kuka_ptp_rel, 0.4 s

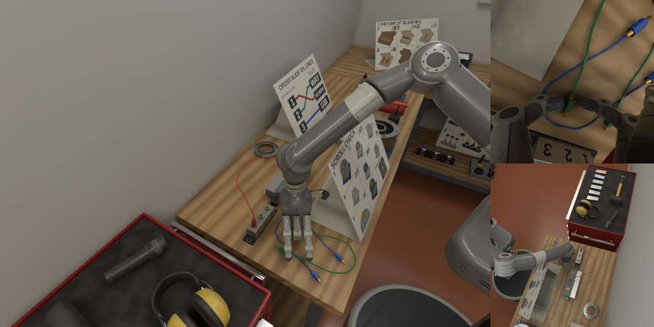R joints 7 60 53 98 151 -65 124, 502 302 8, -17 4 -99, -73 67 15, 27, tips 0 -26 158, 30 125 157, 0 24 160, -30 124 157. Torso joints 786. Camera 156 743 783, 61 -44 -66, -61 -79 -4

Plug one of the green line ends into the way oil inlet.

PTP_REL {A1 -0.05, A2 0.17, A3 -0.12, A4 -0.11, A5 -0.12, A6 0.09, A7 -0.07}
GRIP(18.9)
SET_thumb({thumb_x 0.0, thumb_y 4.8, thumb_z 1.1})
SET_middle({middle_x 0.0, middle_y -4.4, middle_z -0.5})
